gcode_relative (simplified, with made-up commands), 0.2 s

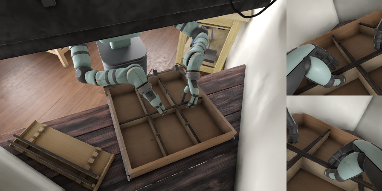R 640 45 875, 17 43 -89, 99 -5 16, 13, tips 12 27 104, 17 52 105, 3 53 106. L 643 156 874, 14 -44 -89, -99 -5 -13, 24, tips 12 -21 105, 18 -58 106, 4 -57 105. Base. Camera 997 -155 1452, -62 19 -76, 33 94 -3

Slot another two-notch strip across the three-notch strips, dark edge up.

T1 G91 G1 X0.5 Y-7.9 Z24.1 A-0.1 B0.0 C-1.0 S13.5
T2 G91 G1 X0.4 Y0.0 Z16.5 A0.0 B0.0 C0.0 S35.8
T2 M100 (thumb) 0.0 1.1 0.0
T2 M100 (middle) -0.1 -1.3 0.0
